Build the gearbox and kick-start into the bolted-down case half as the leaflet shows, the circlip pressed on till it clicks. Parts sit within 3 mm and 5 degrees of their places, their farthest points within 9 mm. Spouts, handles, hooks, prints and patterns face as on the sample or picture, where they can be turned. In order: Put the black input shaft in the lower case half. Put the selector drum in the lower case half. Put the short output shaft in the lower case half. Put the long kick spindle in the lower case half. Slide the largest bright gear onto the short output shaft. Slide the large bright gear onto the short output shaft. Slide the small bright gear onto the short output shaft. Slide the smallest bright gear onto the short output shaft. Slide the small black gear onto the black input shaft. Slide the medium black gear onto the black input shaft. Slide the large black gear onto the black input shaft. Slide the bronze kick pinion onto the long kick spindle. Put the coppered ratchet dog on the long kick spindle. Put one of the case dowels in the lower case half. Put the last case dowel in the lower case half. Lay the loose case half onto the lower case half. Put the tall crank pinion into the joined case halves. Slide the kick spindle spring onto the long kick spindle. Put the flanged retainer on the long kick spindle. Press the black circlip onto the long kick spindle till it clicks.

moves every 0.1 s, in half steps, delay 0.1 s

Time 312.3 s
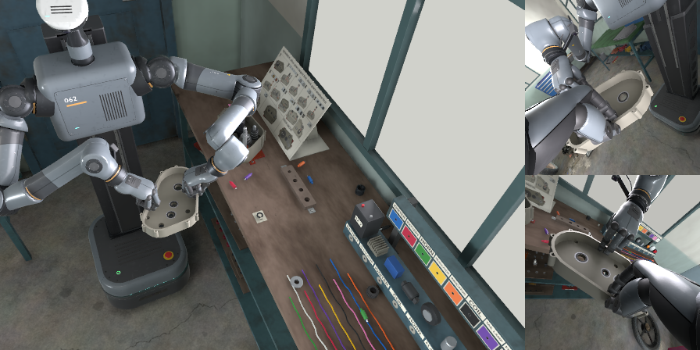C549 R422772461504600500599496484000t517540623i524555625m506556624r486543556e316766457 L458771475496600498600504506000t517461623i524446626m506446624r486457556e494738560

B447500499
B452500500
B458500500
B463500500
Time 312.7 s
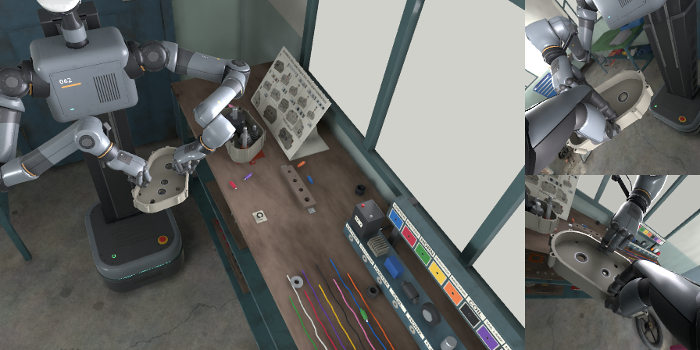C549 R413772481504600500599496484000t517540623i524555625m506556624r486543556e307766476 L449771495496600498600504506000t517461623i524446626m506446624r486457556e485738579

B469500500
R498500496 B476500500
B483500500
B490500500
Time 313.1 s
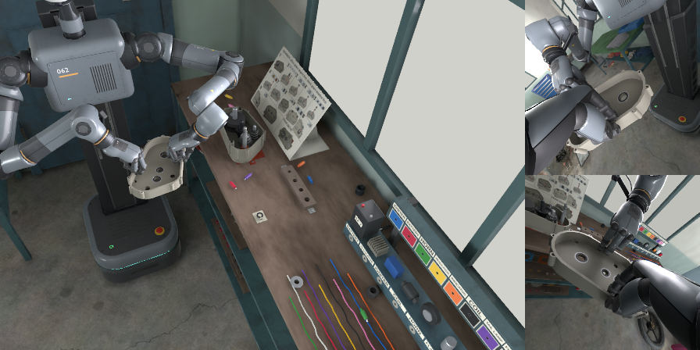C549 R408771492504600500599496484000t517540623i524555625m506556624r486543556e302766487 L444771505496600498600504505000t517461623i524446626m506446624r486457556e480738590

B496500501
B500500509
B501500522
B500500538
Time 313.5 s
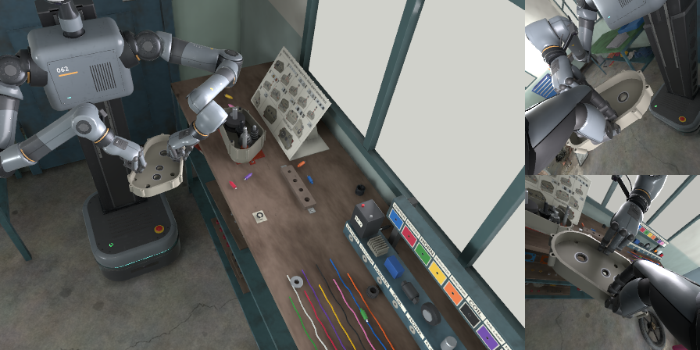C549 R410772493504600500599496486000t517540623i524555625m506556624r486543556e305765486 L446772507496600499600504508000t517461623i524446626m506446624r486457556e480738594

R500500502 L504500503 B500500550
R500498504 L505500505 B500500560
B500500567
R498500498500498500500 B500500572
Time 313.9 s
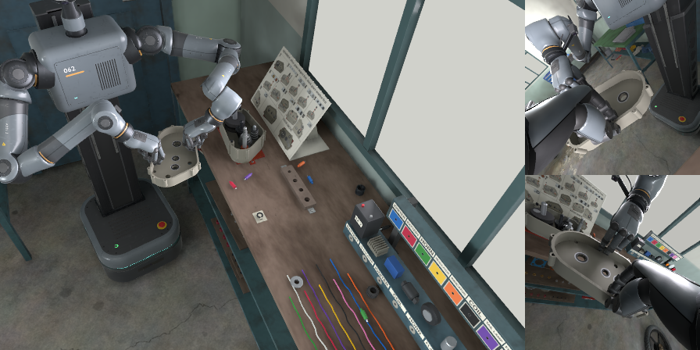C549 R426772505504600501600496504000t517540623i524555625m506556624r486543556e323765480 L458772526497600498597504525000t517461623i524446626m506446624r486457556e476738616

B500500573
L500500502 B500500571
B500500566
B500500559
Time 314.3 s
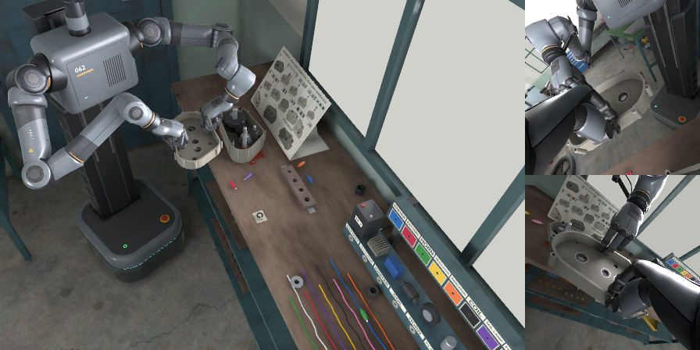C549 R441772524504600502597496526000t517540623i524555625m506556624r486543556e346766476 L469772551497600497589504546000t517461623i524446626m506446624r486457556e467737643

B500500548
B500500535
R497500494 L500500496 B500500522
hold
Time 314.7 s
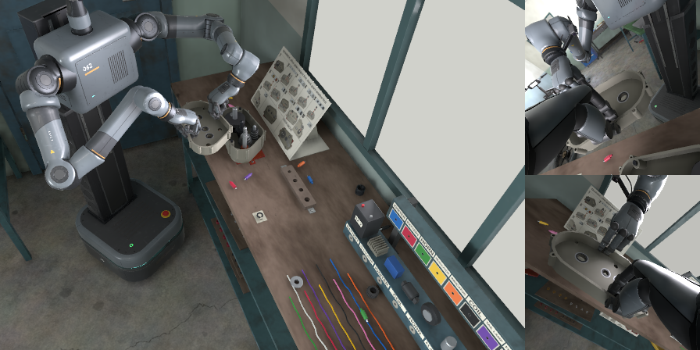C549 R448772535503600502593496537000t517540623i524555625m506556624r486543556e359765476 L472772565497600497583504556000t517461623i524446626m506446624r486457556e459737656

R497500492 L502500496
hold
Rt505526488i498478490
hold
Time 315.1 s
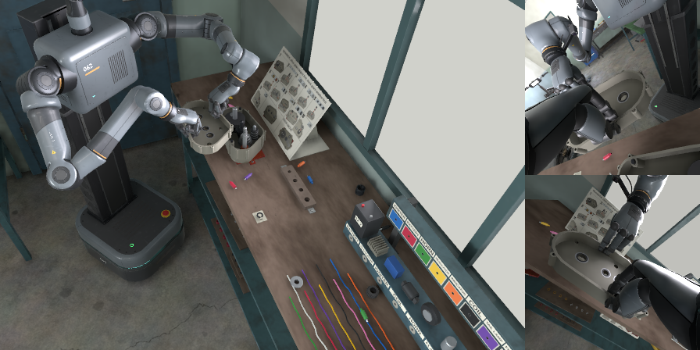C549 R448772534503600502593496537000t517540623i524555625m506556624r486543556e359766476 L472772564498600497583504556000t517461623i524446626m506446624r486457556e459738656

hold
R507498509 L507498507500500500500
R514498516 L516498516
R523498525 L527500527
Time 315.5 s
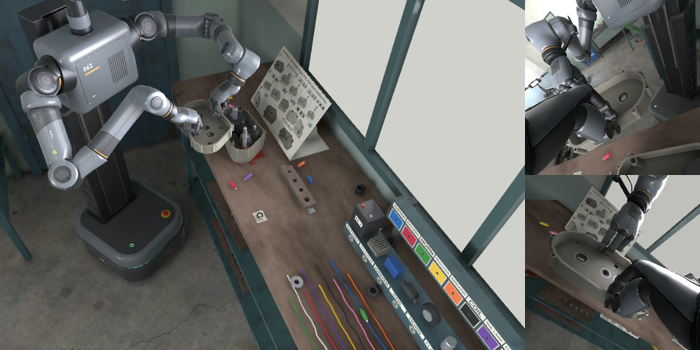C549 R449772536503600502593496537000t517540623i524555625m506555624r486543556e361765477 L473771566497600497583504555000t517462623i524447626m506446624r486457556e459737657

R533498536500502500500 L537500536500502500500
R546498549 L550500546
R555500558500502500500 L559500557500502500500
R560500563500504500500 L564500563500502500500
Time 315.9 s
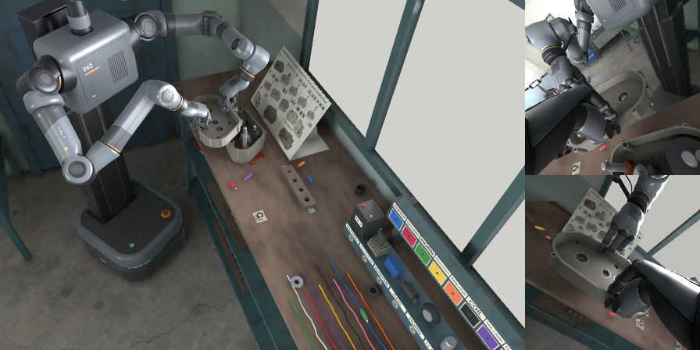C549 R459772546503600502593496536000t517540623i524555625m506555624r486543556e373764483 L483771576497600496584505554000t517462623i524447626m506446624r486457556e458735659

R562500567 L566500565502504498500
R560502565500504498500 L564504563
R556506562e555472540 L560506559502502500500e504490498
R547506553e549454518 L550506550500502500500e505490495
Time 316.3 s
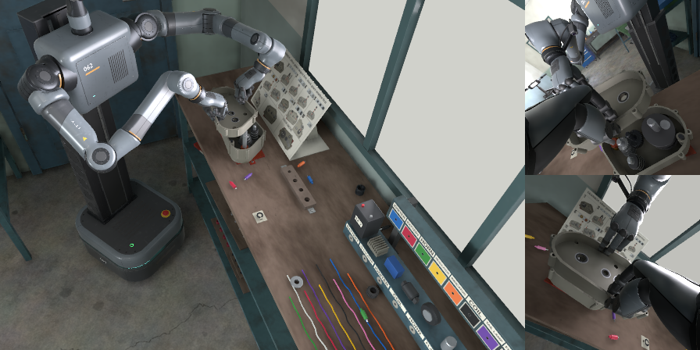C549 R472772561503600502594496533000t517540623i524555625m506555624r486543556e387759493 L497772590497600496585505552000t517462623i524447626m506446624r486457556e458734660

R540506544500502500500e543448509 L543504541500502498500
R527504527e529466509 L530502529502502498500
R516502516e513486508 L516500518
R507500507e506490501
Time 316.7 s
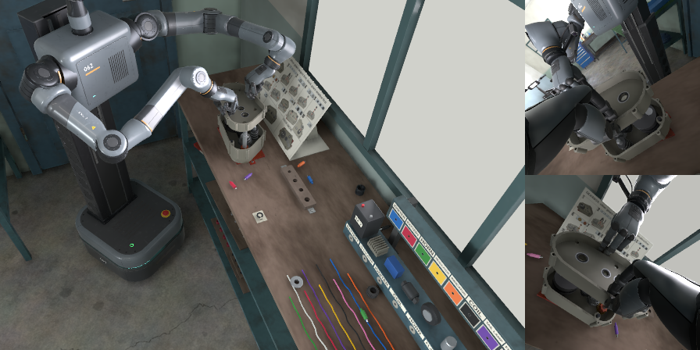C549 R479774568503600502595497532000t517540623i524555625m506555624r486543556e394751496 L505773597497600496586505551000t517462623i524447626m506446624r486457556e458733659

Re503488494 L500498502
Re501486490
Re503484490
hold
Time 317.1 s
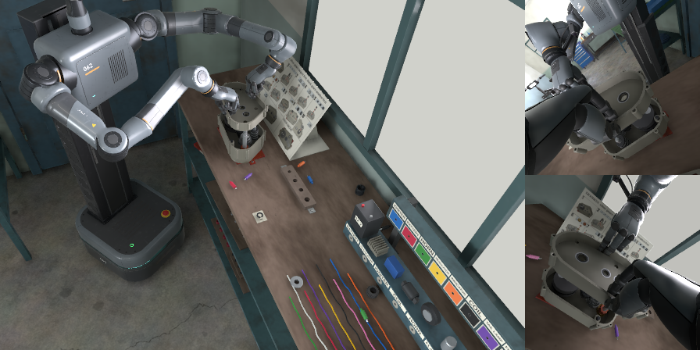C549 R480774568503600502595496532000t517540623i524555625m506555624r486543556e395748494 L505773597497600497586504551000t517462623i524447626m506446624r486457556e459733659

hold
hold
hold
R498502498502500500500 L498502500
R498508498 L498504500502500500500
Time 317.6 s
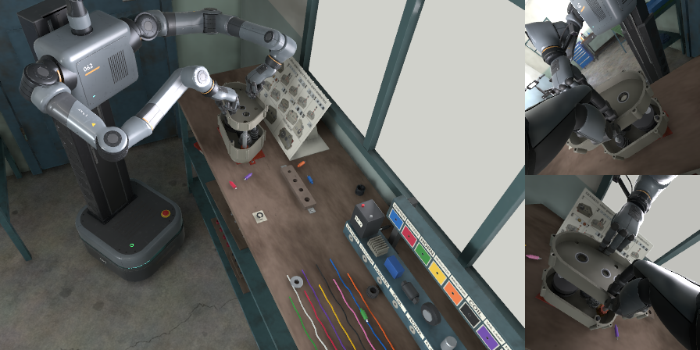C549 R480774568504600502595496532000t517540623i524555625m506555624r486543556e394748494 L505774597497600497586504551000t517462623i524447626m506446624r486457556e459733659

R496510498502500500500 L496506498504498500500
R496510497504500500500 L496506498504498500500i498522490m500511495
R498508496504498500500 L496506500
R498508498 L496504500504500500500
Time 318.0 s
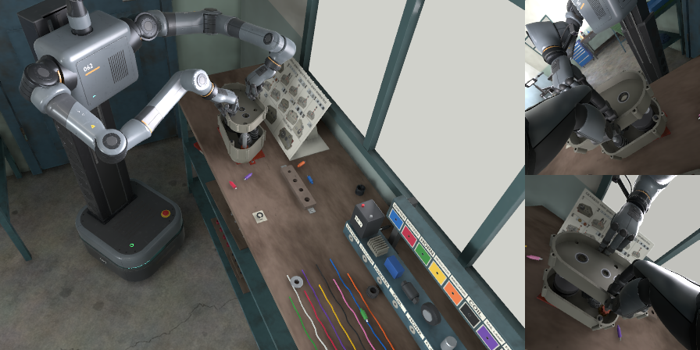C549 R479776568504600505594495533000t517540623i524555625m506555624r486543556e393750493 L505775597497600499585503552000t517462623i524447626m506446625r486457556e458734659

R498510498 L498506500
R498510498 L500508498
R498508498 L498508500
R498508498 L498508500
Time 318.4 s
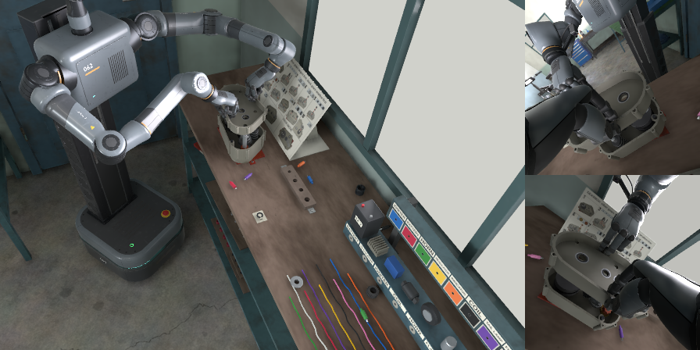C549 R479778568504600505594495533000t517540623i524555625m506555624r486543556e392751493 L504777597497600500585502552000t517462623i524447626m506446625r486457556e458734658

R498510498 L498508500
R498510498 L500510500
R500510498 L500510500
R500510498 L500508500
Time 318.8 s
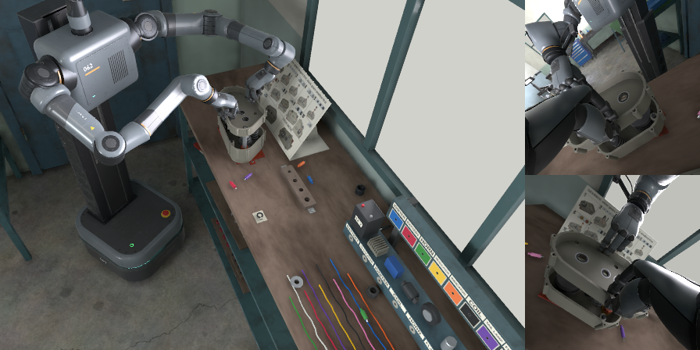C549 R479781568504600505594495533000t517540623i524555625m506555624r486543556e392752494 L504780597497600500585502552000t517462623i524447626m506446625r486457556e458735658

R498510498 L498508500
R498510498 L498508500
R498510498 L498510500
R498508498 L500510500
